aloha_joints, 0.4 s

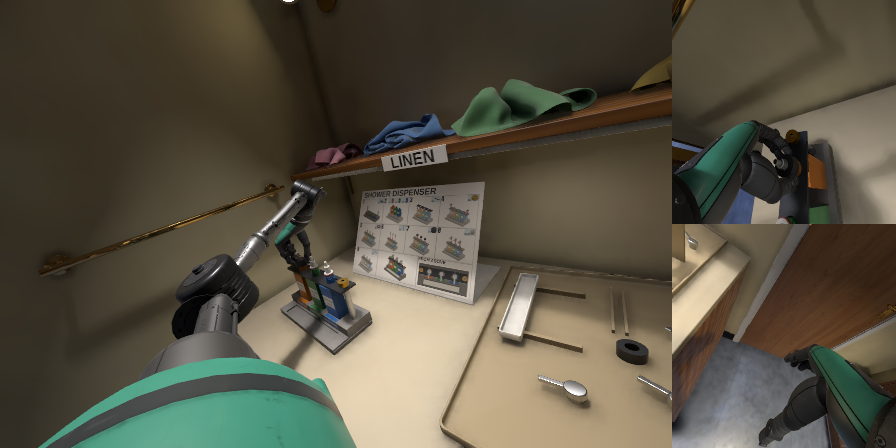R joints 37 54 -10 144 47 -101 46, 448 -217 93, 0 0 -100, 100 1 0, 96, tips 15 -12 123, 21 106 124, 4 106 125, -13 107 122, -28 104 102. L joints 87 94 -53 59 45 -106 86, 290 808 159, 0 -2 -100, 67 -75 1, 26, tips 16 -26 124, 24 -66 125, 7 -68 125, -10 -40 61, -21 -40 55. Torso joints 122. Base. Head 67 9. Camera 176 86 439, 32 91 -27, 88 -39 -27
[1.514, 1.634, -0.933, 1.024, 0.786, -1.843, 1.503, 0.27, 0.016, -0.026, 0.124, 0.024, -0.066, 0.125, 0.007, -0.068, 0.125, -0.010, -0.040, 0.061, -0.021, -0.040, 0.055, 0.644, 0.947, -0.171, 2.509, 0.820, -1.767, 0.810, 1.00, 0.015, -0.012, 0.123, 0.021, 0.106, 0.124, 0.004, 0.106, 0.125, -0.013, 0.107, 0.122, -0.028, 0.104, 0.102, 0.122, 0.000, 0.000, 0.000, 1.169, 0.166]

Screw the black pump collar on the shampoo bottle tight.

[1.590, 1.953, -1.153, 1.334, 1.138, -1.359, 0.939, 0.12, 0.017, -0.040, 0.120, 0.023, -0.059, 0.124, 0.006, -0.059, 0.122, -0.010, -0.041, 0.057, -0.021, -0.040, 0.053, 0.648, 0.947, -0.169, 2.510, 0.823, -1.770, 0.810, 1.00, 0.015, -0.012, 0.123, 0.021, 0.106, 0.124, 0.004, 0.106, 0.125, -0.013, 0.107, 0.122, -0.028, 0.104, 0.102, 0.122, 0.000, 0.000, 0.000, 1.168, 0.166]
